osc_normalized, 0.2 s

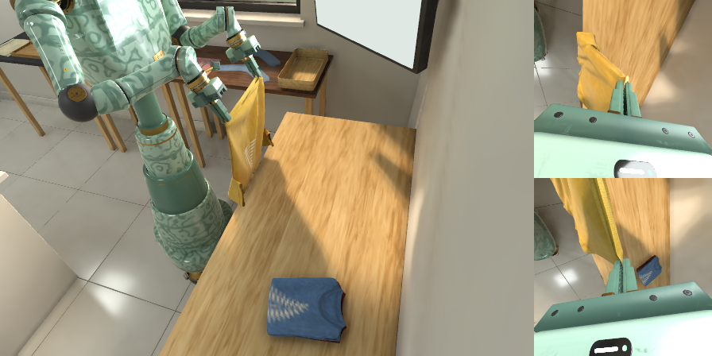R 449 -156 397, 47 4 -88, 88 -3 47, 4. L 447 121 396, 46 -5 -89, 89 2 46, 3. Base. Camera 918 -932 1015, -29 64 -71, 94 33 -9

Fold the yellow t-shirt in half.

[0.137, -0.013, -0.016, -0.003, 0.009, 0.002, 0.96, 0.136, -0.017, -0.022, 0.000, 0.000, 0.000, 0.97, 0.000, 0.000, 0.000]
